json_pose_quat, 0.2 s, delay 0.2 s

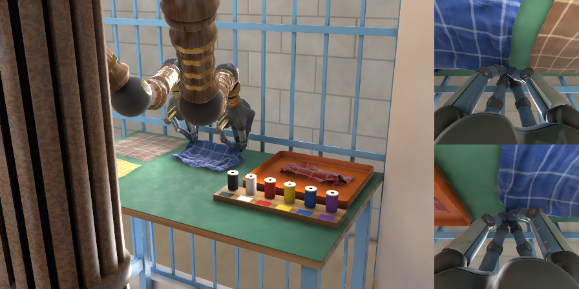R 808 57 37, 36 1 -93, 65 72 26, 0, tips 0 -9 181, 15 -2 174, 6 9 181, -6 2 182. L 812 264 39, 37 0 -93, -67 70 -26, 0, tips 0 11 181, 13 0 181, 0 -3 180, -11 3 183. Base. Camera -643 -750 618, 80 50 -33, 52 -85 -2
{"right": {"position": [0.808, 0.057, 0.037], "rotation": [0.169, 0.368, 0.911, 0.072], "gripper": 0.000, "thumb": [0.000, -0.009, 0.181], "index": [0.015, -0.002, 0.174], "middle": [0.006, 0.009, 0.181], "ring": [-0.006, 0.002, 0.182]}, "left": {"position": [0.812, 0.264, 0.039], "rotation": [0.172, -0.382, 0.905, -0.071], "gripper": 0.000, "thumb": [0.000, 0.011, 0.181], "index": [0.013, 0.000, 0.181], "middle": [0.000, -0.003, 0.180], "ring": [-0.011, 0.003, 0.183]}, "base": [0.000, 0.000, 0.000]}

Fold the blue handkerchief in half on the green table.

{"right": {"position": [0.814, 0.056, 0.019], "rotation": [0.174, 0.368, 0.910, 0.075], "thumb": [0.000, 0.022, 0.160], "index": [-0.009, 0.000, 0.157], "middle": [0.000, -0.032, 0.150], "ring": [0.038, 0.000, 0.150]}, "left": {"position": [0.818, 0.263, 0.020], "rotation": [0.178, -0.381, 0.904, -0.072], "thumb": [0.000, -0.019, 0.160], "index": [-0.027, 0.000, 0.150], "middle": [0.000, 0.037, 0.150], "ring": [0.033, 0.000, 0.150]}}
